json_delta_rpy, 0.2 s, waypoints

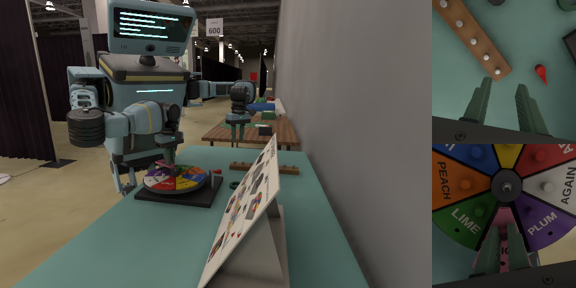R 293 -23 105, -5 1 -100, 13 -99 -1, 10. L 364 301 163, -1 -1 -100, -20 -98 1, 32. Base. Camera 1121 -467 433, -74 62 -27, 64 77 0

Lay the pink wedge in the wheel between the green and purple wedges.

{"right": {"position": {"x": 0.0, "y": -0.1, "z": -13.0}, "rotation": {"roll": 0.3, "pitch": 0.2, "yaw": -0.1}, "grip": 0.00}, "left": {"position": {"x": -0.3, "y": -1.0, "z": 0.4}}, "base": {"forward": 0.0, "left": -0.2, "turn_left": 0.0}}
